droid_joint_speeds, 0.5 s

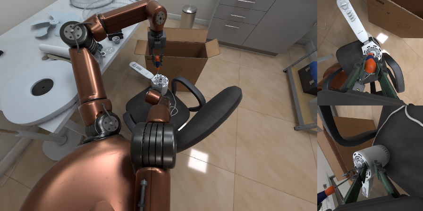R joints 166 -22 -139 75 26 -9 74, 572 485 578, 46 58 -68, -42 -53 -74, 27. L joints 68 115 -41 83 -68 93 66, 593 574 749, 0 -1 -100, 94 -35 0, 27. Torso joints 24. Camera 358 55 1267, 18 39 -90, 90 -43 0

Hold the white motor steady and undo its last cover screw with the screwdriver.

[0.00, 0.00, 0.00, 0.00, 0.00, 0.00, 0.00, 0.81, 0.00, 0.00, 0.01, 0.01, -0.02, -0.01, -2.06, 1.00, 0.000]
